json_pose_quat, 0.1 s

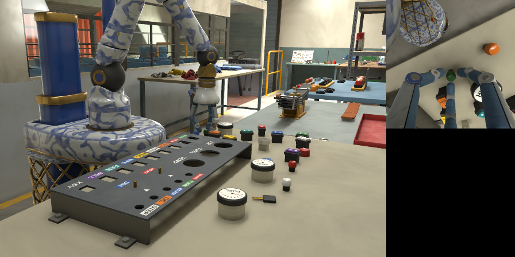R 330 188 31, 0 0 -100, 82 58 0, 29, tips 0 -22 147, 20 12 146, -20 12 146. Base. Camera 847 -855 322, -46 85 -24, 88 48 1
{"arm": {"position": [0.330, 0.188, 0.031], "rotation": [0.001, 0.460, 0.888, -0.002], "gripper": 0.029, "thumb": [0.000, -0.022, 0.147], "index": [0.020, 0.012, 0.146], "middle": [-0.020, 0.012, 0.146]}, "base": [0.000, 0.000, 0.000]}

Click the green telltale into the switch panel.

{"arm": {"position": [0.330, 0.188, 0.026], "rotation": [0.002, 0.460, 0.888, -0.001], "gripper": 0.021, "thumb": [0.000, -0.017, 0.147], "index": [0.016, 0.010, 0.146], "middle": [-0.016, 0.010, 0.146]}}
